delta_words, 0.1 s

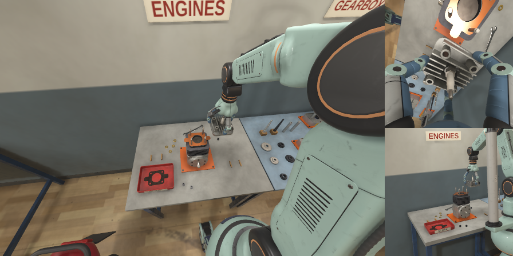R 143 462 413, 0 100 0, -12 0 99, 96, tips 0 -50 147, 53 28 147, -51 27 147. Base. Head -8 50. Camera 744, 0 77 64, 100 0 0

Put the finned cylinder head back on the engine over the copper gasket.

R left 40 up 22 near 11 tipaway 0 close 15t500524495i451483489m548483487 B500500500
